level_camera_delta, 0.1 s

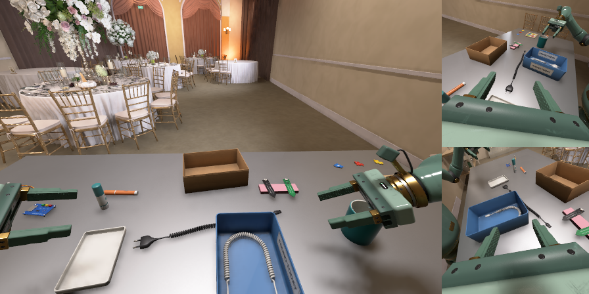R 240 315 296, -84 52 15, 17 -1 99, 69. L -296 278 254, 82 36 45, 44 12 -89, 80. Base. Camera 475, 0 48 88, 100 0 0

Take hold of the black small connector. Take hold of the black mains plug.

R490530544498499488492 L518539520495510508494 B500500500
